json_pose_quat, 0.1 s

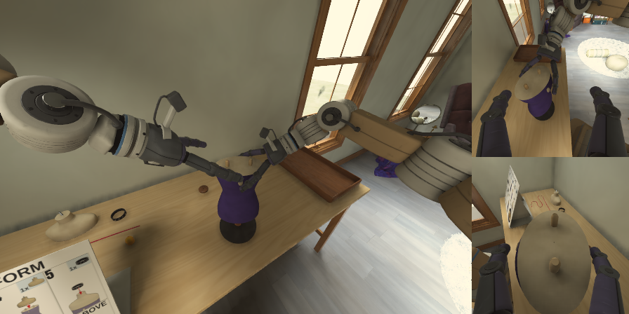R 491 -19 319, -7 82 -56, 100 7 -2, 126, tips 0 -75 146, 0 74 147. L 386 42 443, 47 -67 -57, -82 -58 1, 126, tips 0 75 146, 0 -74 147. Base. Camera 109 0 644, 81 0 -58, 0 -100 0
{"right": {"position": [0.491, -0.019, 0.319], "rotation": [0.346, -0.606, -0.644, -0.313], "gripper": 0.126, "thumb": [0.000, -0.075, 0.146], "index": [0.000, 0.074, 0.147]}, "left": {"position": [0.386, 0.042, 0.443], "rotation": [0.215, 0.788, -0.407, 0.409], "gripper": 0.126, "thumb": [0.000, 0.075, 0.146], "index": [0.000, -0.074, 0.147]}, "base": [0.000, 0.000, 0.000]}

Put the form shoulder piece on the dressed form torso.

{"right": {"position": [0.492, -0.030, 0.327], "rotation": [0.347, -0.606, -0.644, -0.312], "index": [0.000, 0.075, 0.147]}, "base": [0.000, 0.000, -0.001]}
